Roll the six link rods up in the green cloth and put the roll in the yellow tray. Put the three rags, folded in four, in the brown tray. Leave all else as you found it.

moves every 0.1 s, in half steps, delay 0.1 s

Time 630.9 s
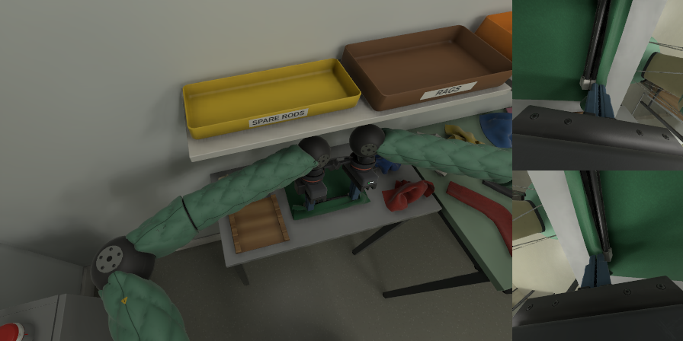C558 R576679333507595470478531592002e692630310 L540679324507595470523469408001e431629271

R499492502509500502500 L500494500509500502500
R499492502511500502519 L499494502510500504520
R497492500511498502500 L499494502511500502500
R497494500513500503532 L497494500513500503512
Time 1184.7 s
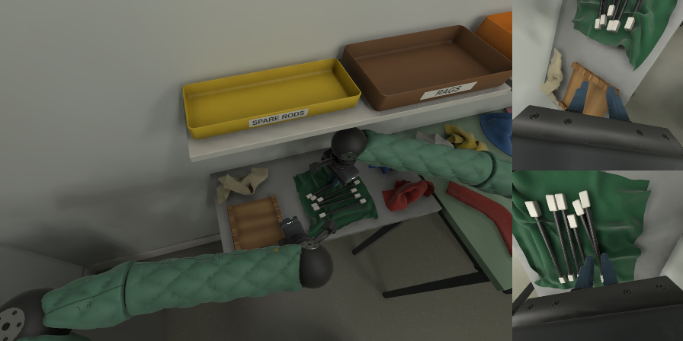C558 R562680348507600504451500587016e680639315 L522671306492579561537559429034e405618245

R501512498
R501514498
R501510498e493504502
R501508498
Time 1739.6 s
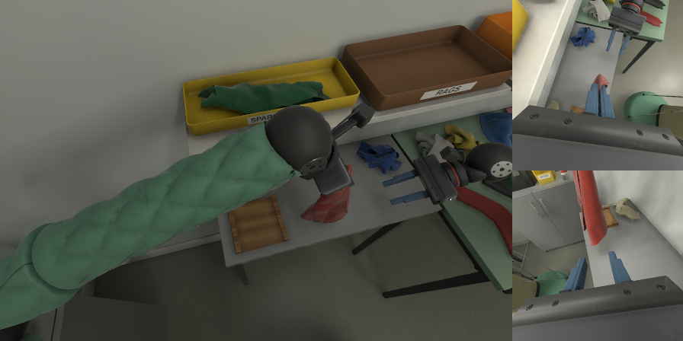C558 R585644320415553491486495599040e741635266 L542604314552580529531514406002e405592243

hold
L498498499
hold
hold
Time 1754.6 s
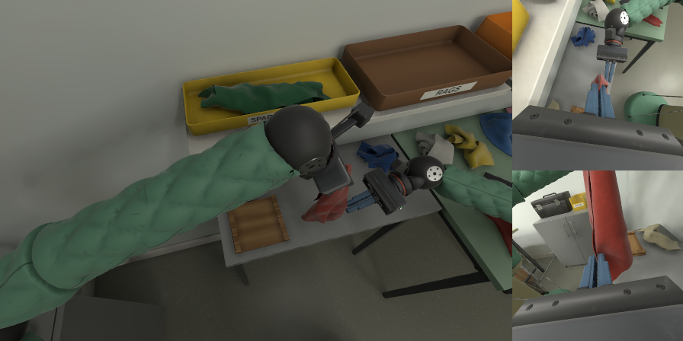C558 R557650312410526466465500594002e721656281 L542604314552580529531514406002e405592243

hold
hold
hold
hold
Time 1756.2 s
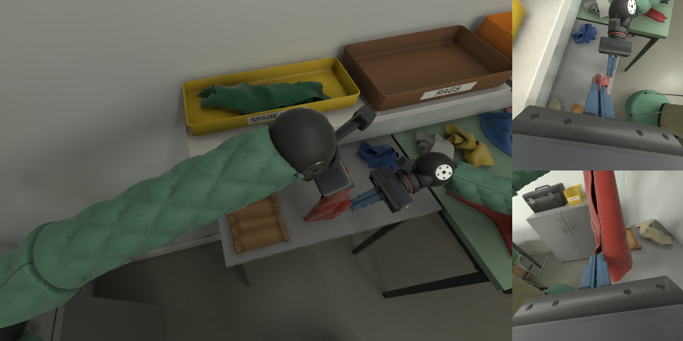C558 R563648313411538473470498595002e726646280 L541606313547583530531517406002e406590243

R545476512513512469500e523434498 L494510492502496513500
R544474514515512468500 L494512492502496513500
R542472513516512469500 L494512492501498514500
R536474510515512471500 L495514493500498513500e512486510
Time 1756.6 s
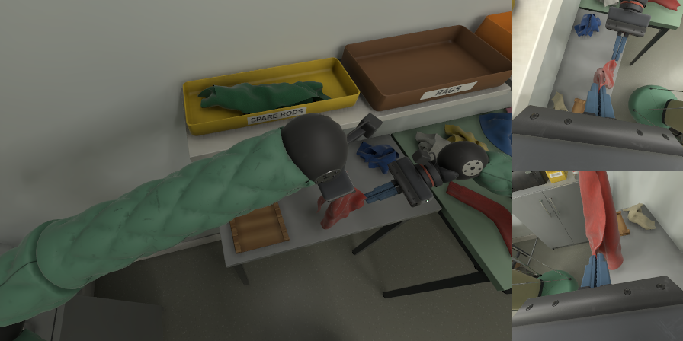C558 R571644316418555483476495597002e730636279 L541609312540586532532520407002e407588244

R530474508514510472500 L494514495501498511500
R523472507515508473500 L494514495502496510500
R519472506515508473500 L495516493502498510500
R516472506515508473500 L495518493502498510500
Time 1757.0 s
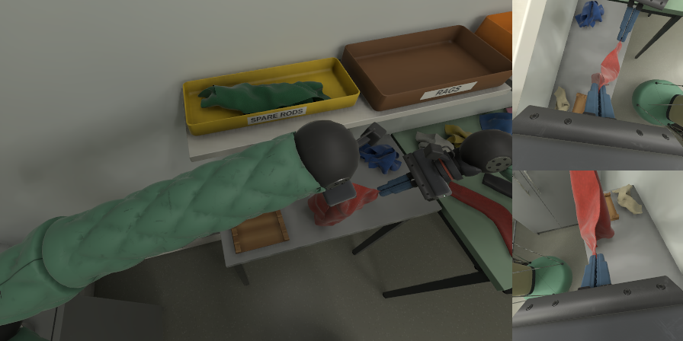C558 R578638318432573497482488598002e731625280 L540612312532589533532523408002e409585245

R516468506516508472500 L495522493502498513500
R515468505516508472500 L495522493502498513500
R515468505516508472500e476458527 L495522493502498510500
R513468503515506473500e474460527 L497522495502498510500
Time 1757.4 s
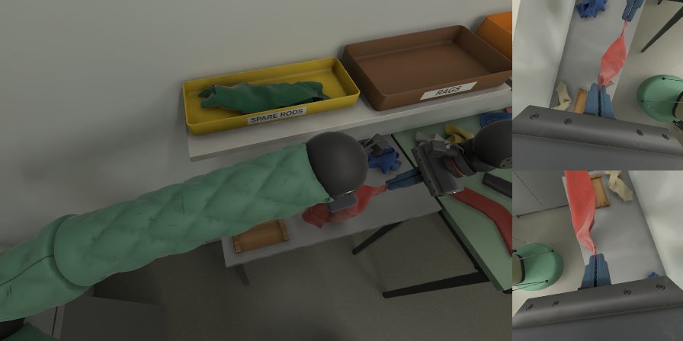C558 R582632320448585509485480597002e727617284 L539618311524591534531527409002e410584247

R511468502517506475500 L497520495502498510500
R510472504514506478500 L497518495501498508500
R510476504511504481500 L497518495502498507500
R507478501510504482500 L497514495500500506500
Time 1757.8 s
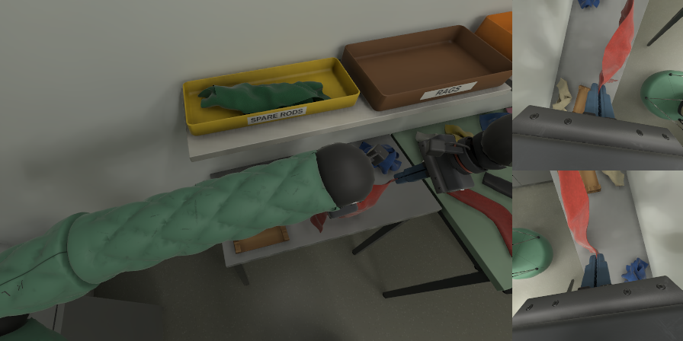C558 R585627321463591520485473595002e723610289 L539622310518592535531529409002e412583248

R506482500509504487500 L498510496502500504500
R501490498 L497504497
hold
R498496499
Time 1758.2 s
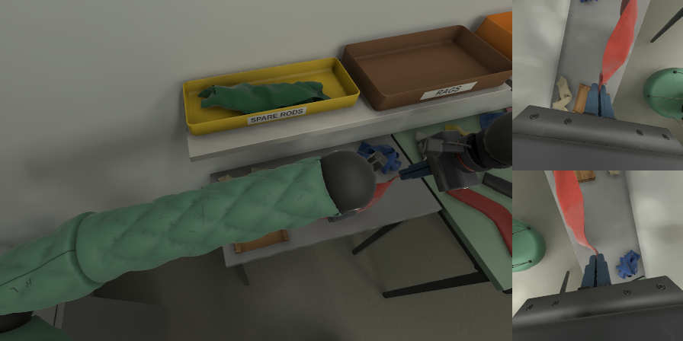C558 R586624322470592525485470594002e721608290 L538625310515592536530531410002e412584249

hold
hold
hold
hold
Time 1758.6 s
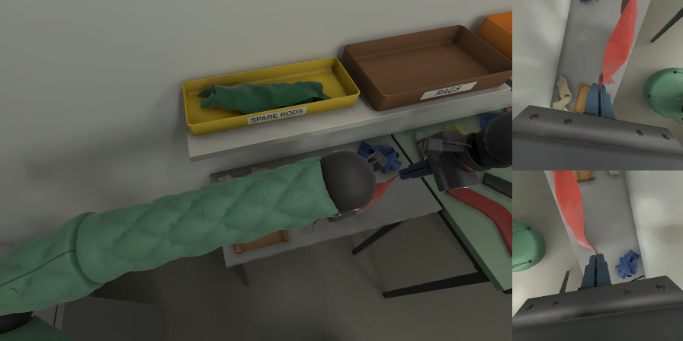C558 R586624322470592525485470594002e721608290 L538625310515592536530530410002e412584249

hold
hold
hold
hold
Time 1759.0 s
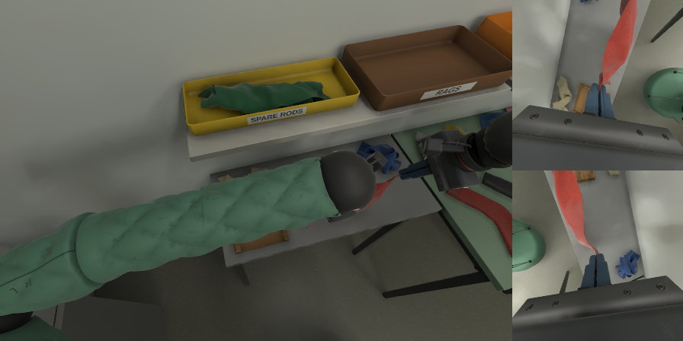C558 R586624322470592525485470594002e721608290 L538625310515592536530530410002e412584249

hold
hold
hold
hold
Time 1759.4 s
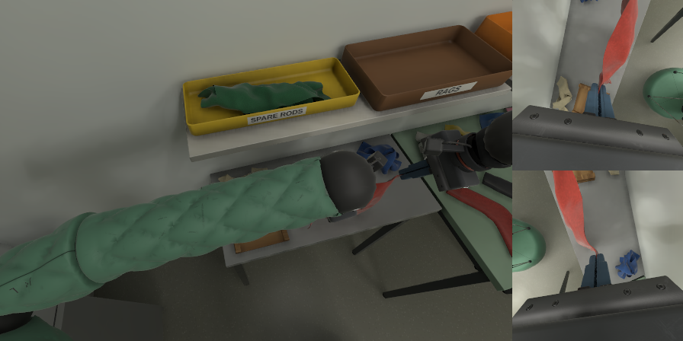C558 R586624322470592525485470594002e721608290 L538625310515592536530530410002e412584249

hold
hold
hold
hold
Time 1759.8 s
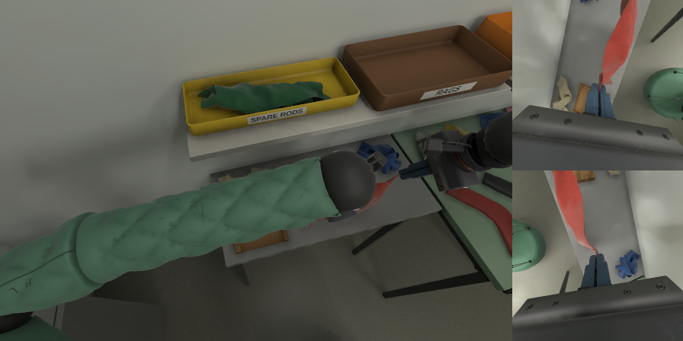C558 R586624322470592525485470594002e721608290 L538625310515592536530530410002e412584249

hold
hold
hold
hold
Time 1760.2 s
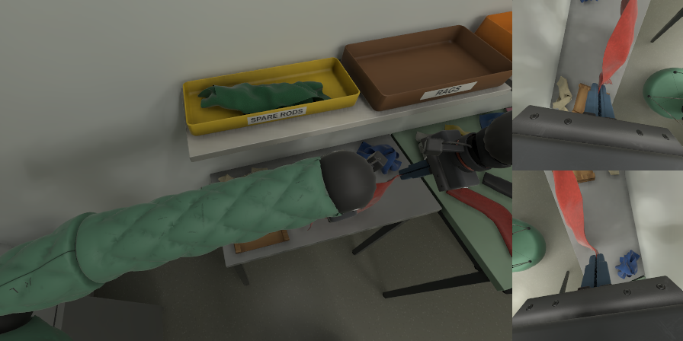C558 R586624322470592525485470594002e721608290 L538625310515592536530530410002e412584249

hold
hold
hold
hold
hold
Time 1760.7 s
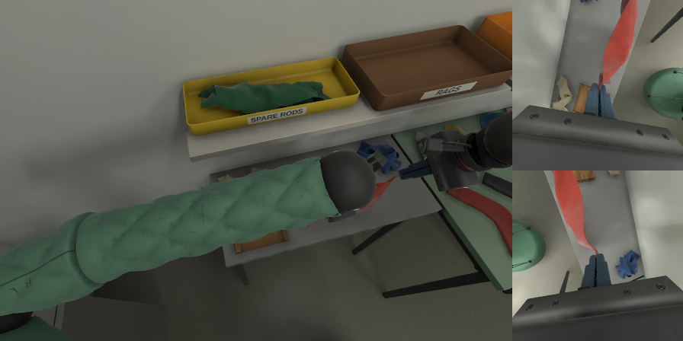C558 R586624322470592525485470594002e721608290 L538625310515592536530530410002e412584249

hold
hold
hold
hold
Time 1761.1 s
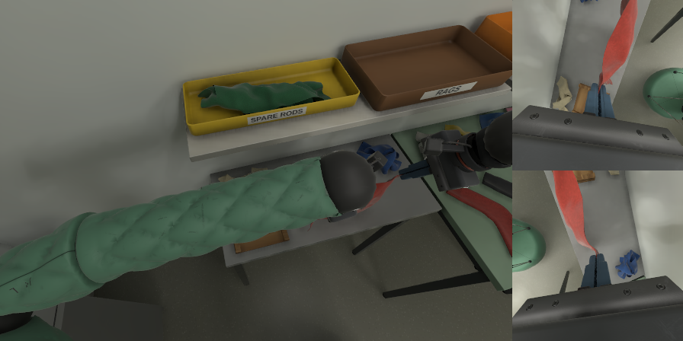C558 R586624322470592525485470594002e721608290 L538625310515592536530530410002e412584249

R502502491501500498500 L499502492499500502500
R505510485500500497500 L497508485
R507516482498500496500 L499514480499500502500
R507518482498498496500 L497518479496502502500
R509518481498498496500 L496522478
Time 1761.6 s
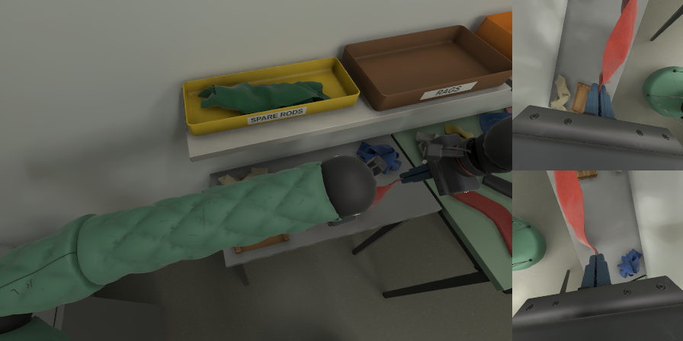C558 R587627319472593524484471594002e722609289 L538627307514593535530530409002e412585249

R509520481 L497522479496500502500
R506522484498500496500 L497522482497500503500e500508503
R504522490 L498520487
R500520497 L498520496
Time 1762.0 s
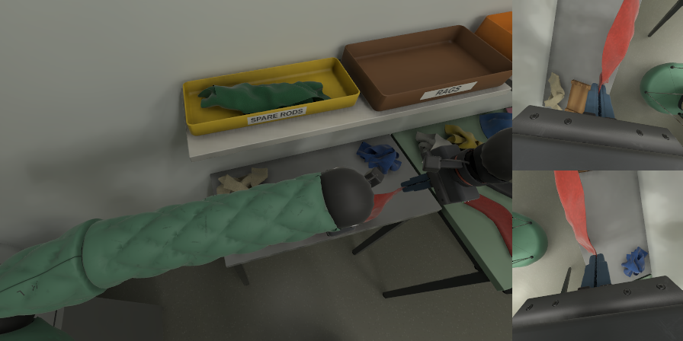C558 R589631317474594523482472594002e724610288 L538632304513594532529527408002e411586249

R499518504502500501500 L497520503502500501500
R496520510504502501500 L494522510504498501500
R497522516507502501500 L494520516507498501500
R494522519509502502500 L493520520510498501500
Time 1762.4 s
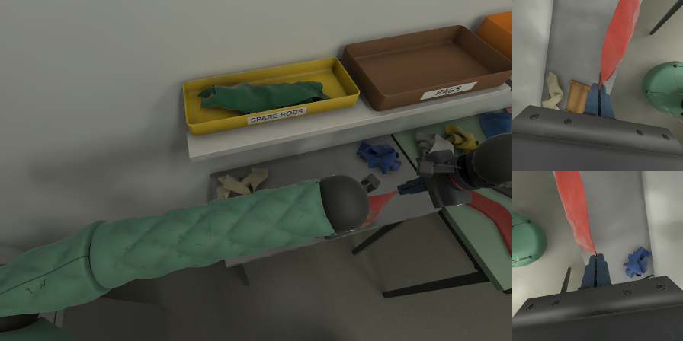C558 R589637318474594524483471594002e724613288 L537637305512593534529529409002e411589249

R493520523510502504500 L493522523510498501500
R492520525510502504500e499510502 L492522525509498502500
R492520525510502501500 L492520525510498504500
R493520526511502502500 L493520526511498502500
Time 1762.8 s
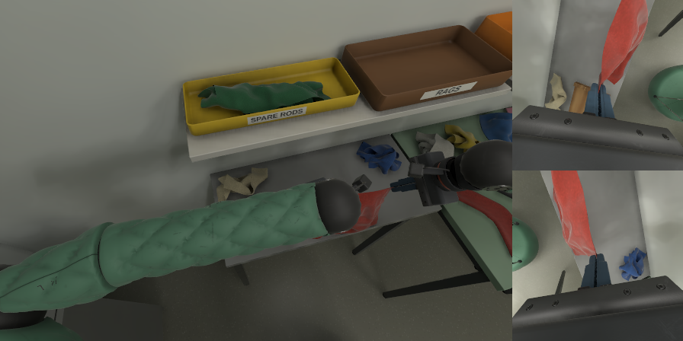C558 R588641323473592530485466593002e724615287 L536641310511592539530534411002e411591250

R492522528510502504500 L493522526511498502500e502516507
R492522530511502502500 L491522529511498502500e505512507
R491520535513502503500 L491522532513498503500e503518508
R491520535513502503500 L491522535513498503500e506520511
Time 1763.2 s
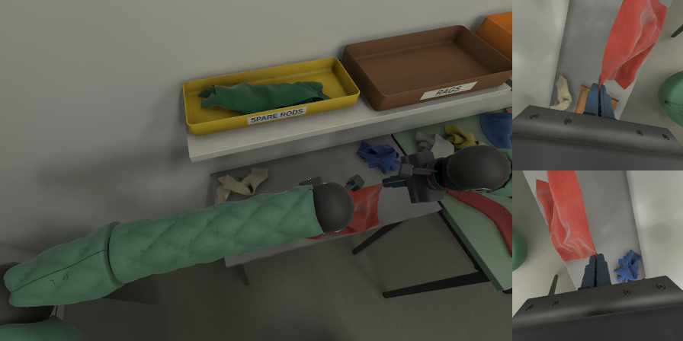C558 R586646329472589536486459590002e724617288 L535647316509589546530541414002e411593251

R491522535513504503500 L490522536513496503500e508522512
R490520533513504503500 L490520536513496503500
R491520535513502503500 L491520535513498503500
R490518536513502503500 L491520535513498503500
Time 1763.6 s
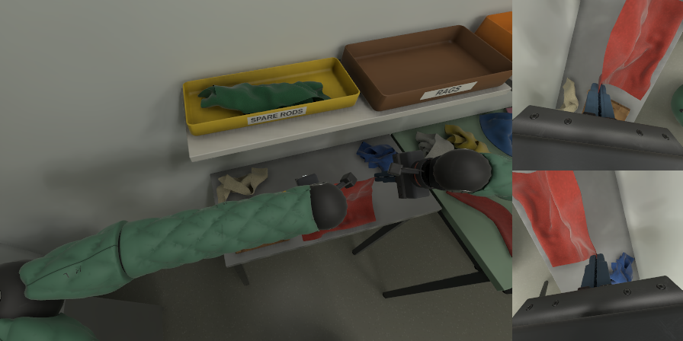C558 R584652338470584545490450586002e723622288 L533652325505584554531550419002e412597253

R491518537513504503500 L491518535511498502500
R490516536511504502500 L491516537511498502500
R490518536511502502500 L490518539513498503500
R490516536511502502500 L490518536511498502500
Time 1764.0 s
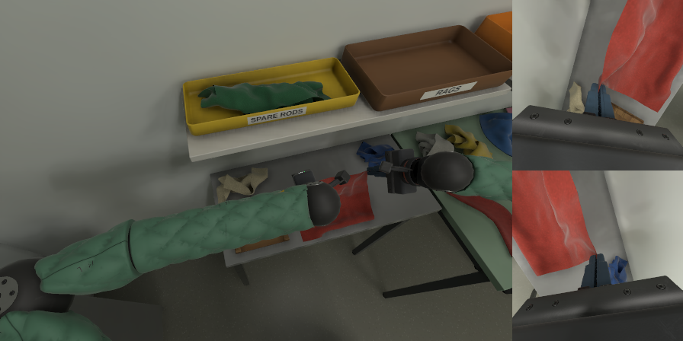C558 R583656345470580552492444582002e722624289 L532656332503580560531556423002e413600254

R491516535510502504500 L490516533511498502500e508514509
R492512528509502502500 L492512528510498501500
R494508519507502501500 L494508519507498501500
R496502510 L496502510
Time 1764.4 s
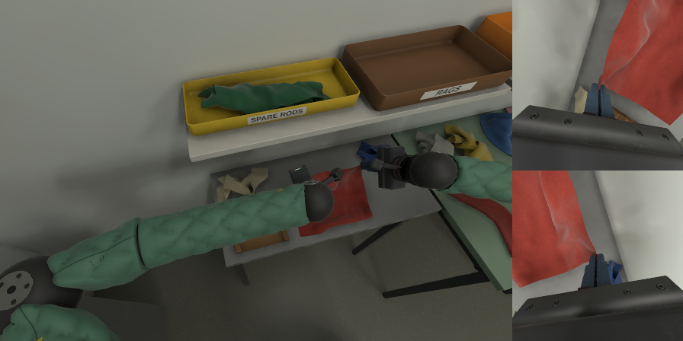C558 R581660353469576558494438578002e720628291 L530660340501575566531562428002e414603256

L497498503
R498496499502500501500
hold
hold
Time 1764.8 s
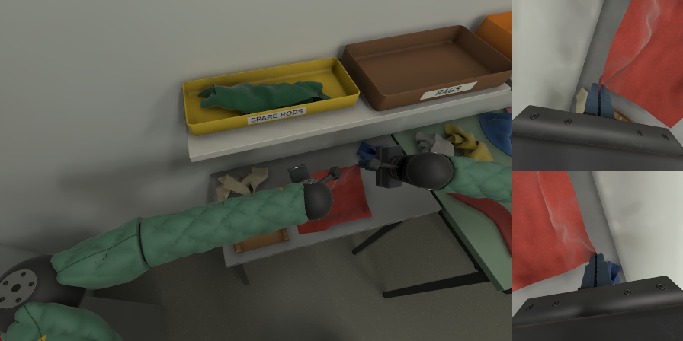C558 R581661354469575559495437577002e720628290 L530661341500575566531563429002e414603256

hold
R498496506 L498498506
R495496515 L495498515502500501500
R493496523503500500500 L492496522
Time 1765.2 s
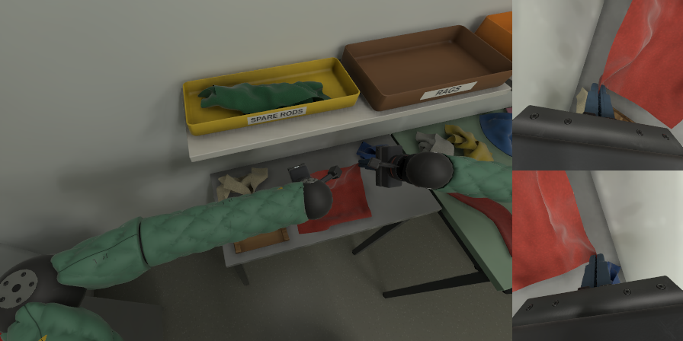C558 R581660355469575559495437577002e719629291 L529661343500575566531563429002e415603256

R492496528e483498514 L491496526503498500500
R492496530503500500500 L491496529
R492494530 L492498530503500500500
R494496532503500500500 L491496532504500501500
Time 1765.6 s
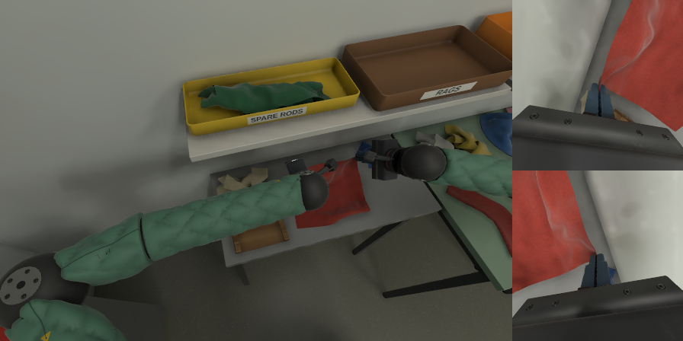C558 R579660362469574560495436576002e717628293 L528661349500574567532564430002e415604257

R494496532504500501500 L491496532
R492496530 L491496529
R493496526502502501500 L491496526503500500500
R493496520 L493496520
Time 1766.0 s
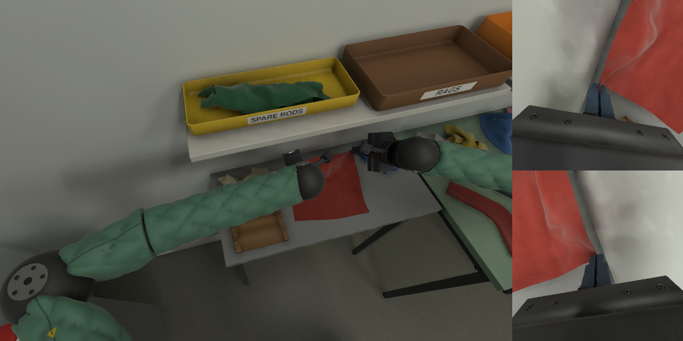C558 R578660369469573561495435576002e714629295 L526661355499573568531565431002e416605258

R495496515503500500500 L494496516e511498509
R496496507 Le509496508
hold
hold
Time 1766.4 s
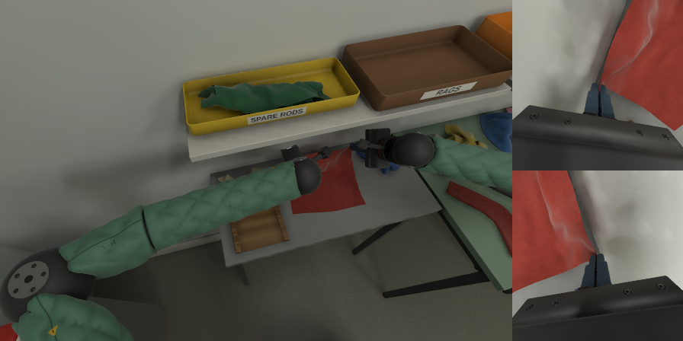C558 R578660371469572562495434575002e714629295 L526661358499573569531566431002e417604259

L497498497
hold
hold
hold
R503496487500502500500 L501498490
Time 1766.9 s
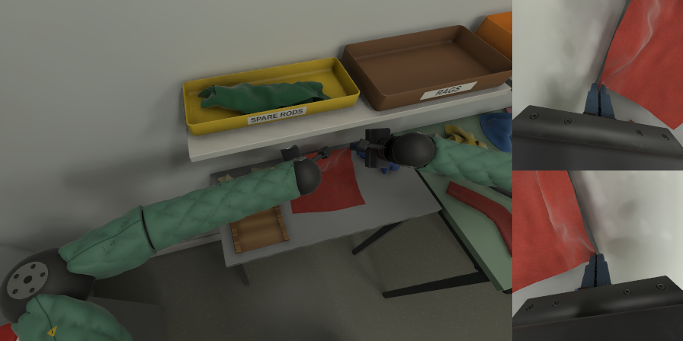C558 R578660371469572562495434575002e713629295 L525661358499573569531565431002e417604258

R504498474498504499500 L501498480499504502500
R506498463500504497500 L502498470499506502500
R505498457500504497500e501498498 L502498467499506502500
R508500454498506496500 L503502466497506503500
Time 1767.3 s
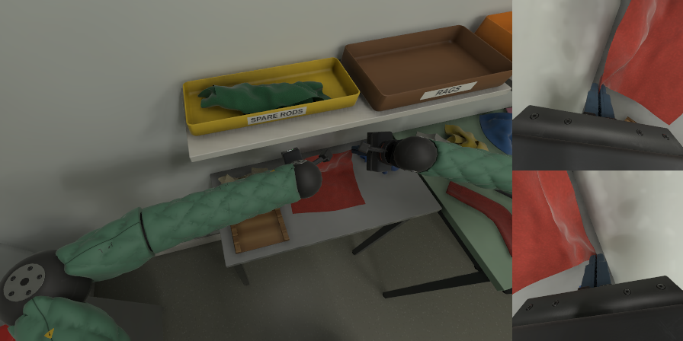C558 R579661367471573562496434575002e714629295 L526661355500573568529565430002e416603257

R507500456497506497500 L505502464497506503500
R507504456497506497500 L503502466496506502500
R507502458498504496500 L502502467496506502500
R506504463498504496500 L501504469
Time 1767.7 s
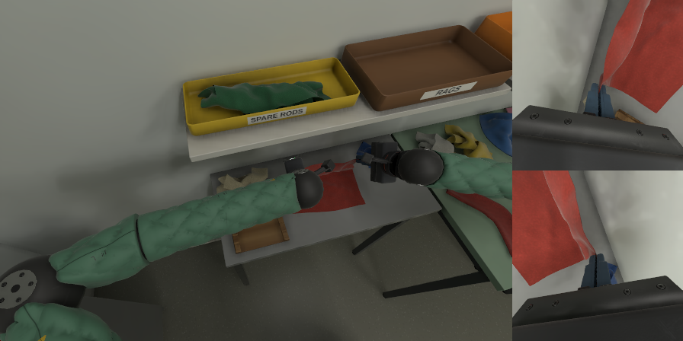C558 R581661358475574562498436577002e716628293 L527662348502575567525564427002e414603255

R506508466497502497500 L501508469497504503500
R503514466497502497500 L501514472496504502500
R505518467497502497500 L502518473496504502500
R505524467497502497500 L504524471496502502500
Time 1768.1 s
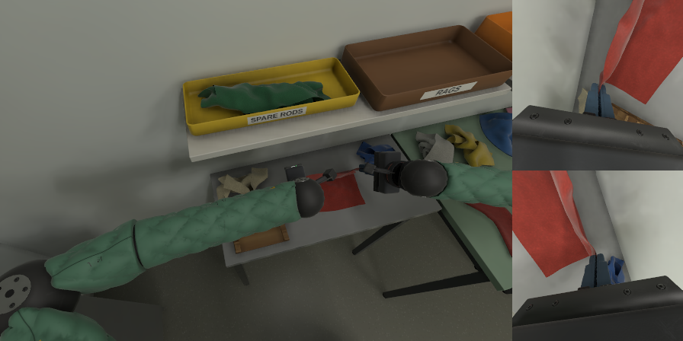C558 R582663351478576561498437578002e717629292 L527664342503576565522563425002e412604254

R503524469495502496500 L502524473496502502500
R503526469495502496500e496508502 L504524474496504502500e502510501
R502524470497502497500e496506502 L501524474496504502500e502508501
R503526469498502496500 L504526471496504502500
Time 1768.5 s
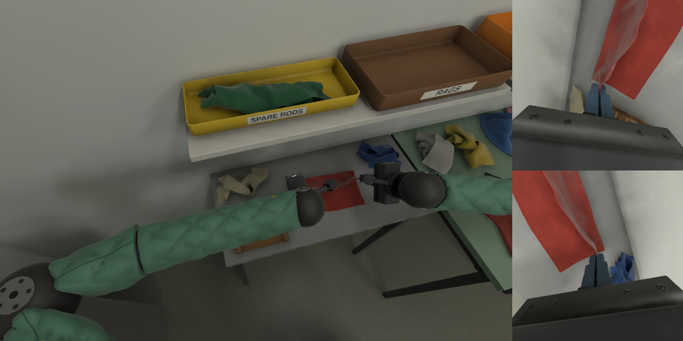C558 R583669344480578559498439580002e718631292 L528669337503578562520560423002e412606253

R505528467497502495500 L504528471495502503500
R505526470495500496500 L502528473495502503500
R505528470495500496500 L502530473495502503500
R504526474495502496500 L503528476495502503500
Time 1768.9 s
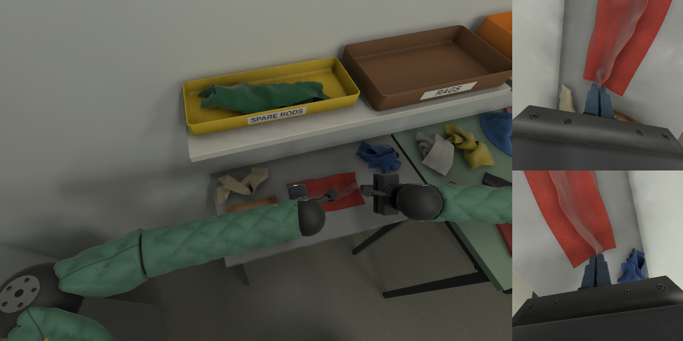C558 R584676338483580557497442581002e718633291 L529676331503581559517558420002e412609254

R503524479495502496500 L503524481496502502500
R500518484 L500518487496502502500
R501514490496500499500 L499514492497502500500
R501512493 L500510494
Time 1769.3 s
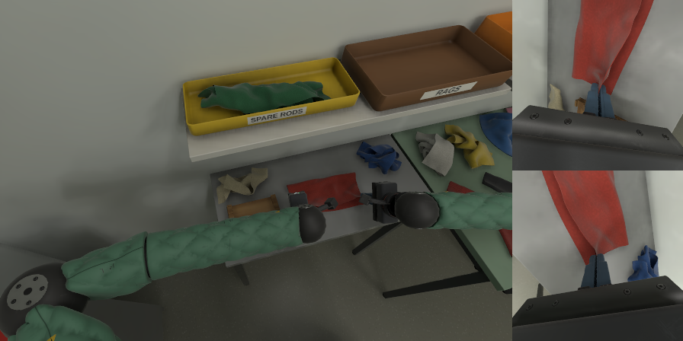C558 R585681334485582555496444583002e718635291 L529681328502582557516556418002e412610254

R500508494 L500508494498502499500
hold
hold
R498498499
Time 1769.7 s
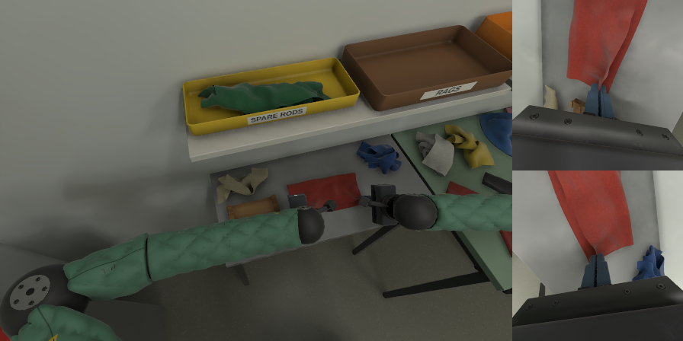C558 R585683333485583554496445584002e718636290 L529683327503583555515554417002e412612254

hold
hold
L498498499
hold
L498500499
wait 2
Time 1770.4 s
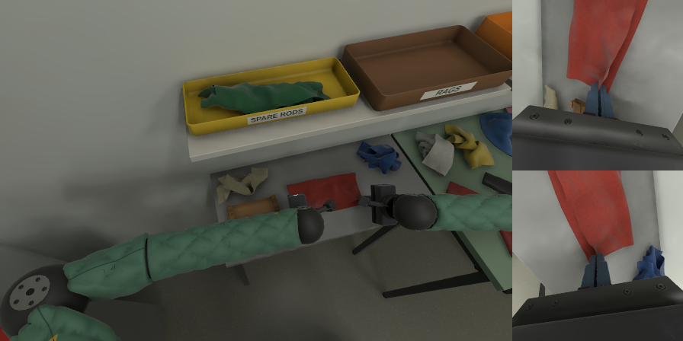C558 R585683333485583554496445584002e718636290 L529683327503583555515554417002e412612254

hold
R500496500500500500510 L499496502500500500510
R499494502 L499494504e508494507
R497492503e496500505
R499492502e493496505 L499492502
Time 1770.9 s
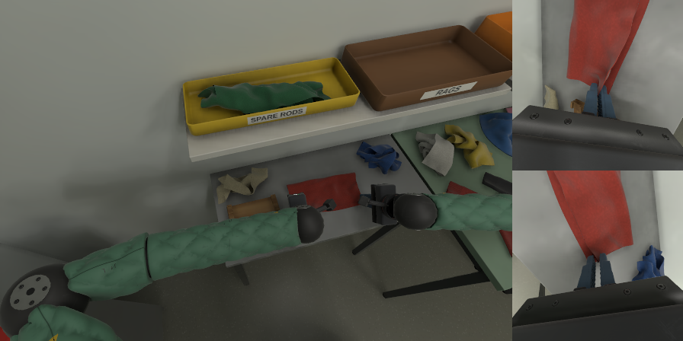C558 R585683334485583554496445584012e718636290 L529683328503583555515554417012e412611254

R501488498 L498488499
R501490493500500500503 L498490493500500500503
R501484490 L498486490
R502480486 L498482487
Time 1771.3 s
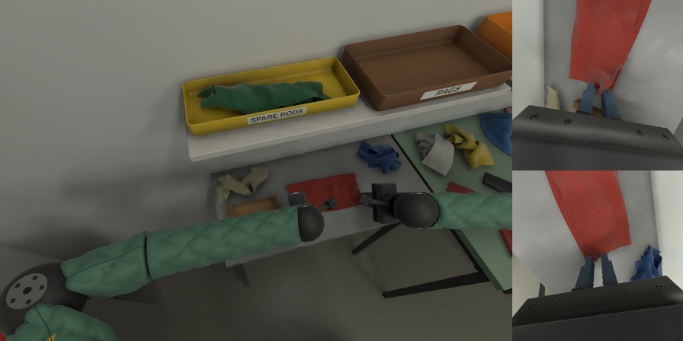C558 R585681334485583554496445584015e718634290 L529682328503583555515554417015e412609254

R502480486 L499480486
R499482489500500500505 L499480486500500500503
R498484493497502500500 L493480486500500497500
R497486497494506500503 L491478487498500493500
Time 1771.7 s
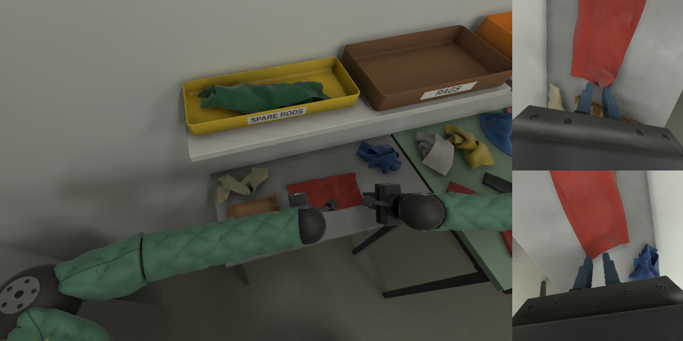C558 R586678332485583554496445584020e719634290 L529678325503583555515554417018e411608253

R493488499493510502500 L482476484495500488500
R489490498489516504504 L479476482494502482503
R486490498486520504500 L472474481493502475500
R483490498482522506503 L470474479491502471500
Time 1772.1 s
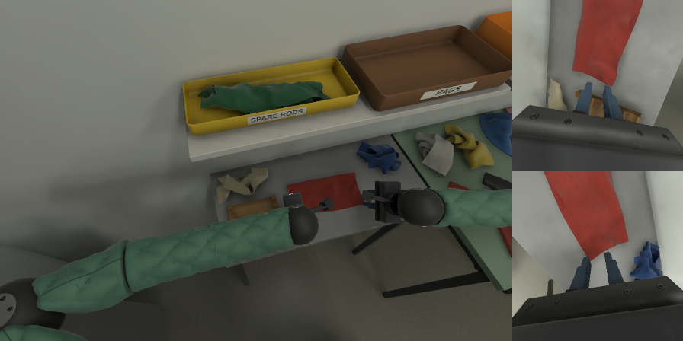C558 R585676332487586550503450587027e716633292 L526674323510584553519551416021e406607246

R482490500479526506500 L466472478488502468500
R482490500479528506504 L464472477489504467504
R479492500479530506500 L463472479488504465500
R477494499478532507503e462506525 L463470479489504464500
